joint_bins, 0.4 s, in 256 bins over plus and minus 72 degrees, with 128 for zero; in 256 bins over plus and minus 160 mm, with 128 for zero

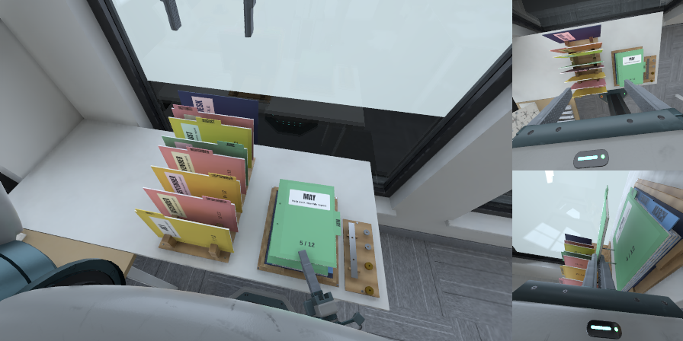R joints -42 1 -6 106 137 -32 123, 328 -94 101, 90 44 0, 1 -2 -100, 4. L joints 132 35 -104 98 125 -97 61, 538 184 657, 0 0 -100, 0 -100 0, 128. Torso joints 872. Base. Head 12 54. Camera 123 16 819, 57 12 -81, 20 -98 0

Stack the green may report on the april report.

128 127 129 125 129 126 127 0 128 128 128 128 128 128 128 255 128 128 128 128 128 128
